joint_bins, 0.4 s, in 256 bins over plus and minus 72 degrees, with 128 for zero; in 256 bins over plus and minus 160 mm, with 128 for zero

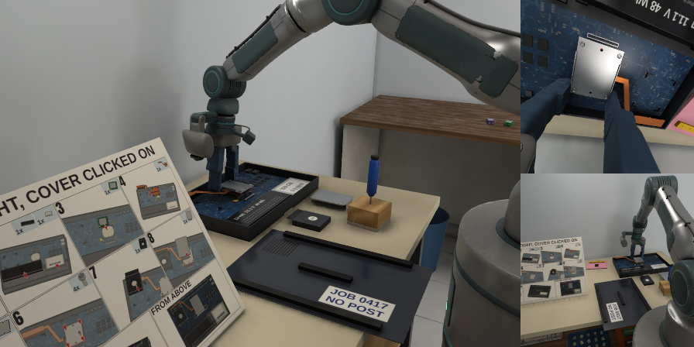R joints 6 57 68 10 52 -13, 733 -41 38, 5 13 -99, -2 99 13, 55. Torso joints 161. Base. Camera 65 802 471, 51 -79 -35, -84 -54 -1

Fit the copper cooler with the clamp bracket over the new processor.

128 129 128 128 128 128 138 128 128 128 128
